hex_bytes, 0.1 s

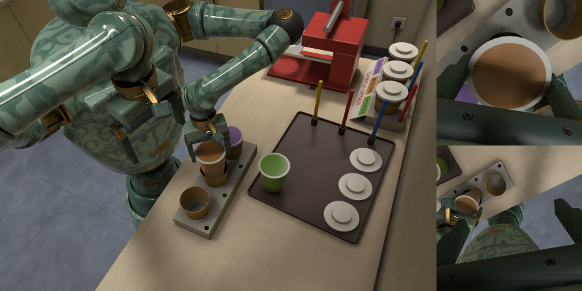R -166 467 418, 0 100 0, -67 0 -75, 110. L -103 762 605, 1 100 -9, -97 -1 -24, 91. Base. Camera 936, -8 77 64, 99 11 0

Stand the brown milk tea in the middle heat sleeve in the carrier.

8008008008008008000007E98008A5800800800392800800800
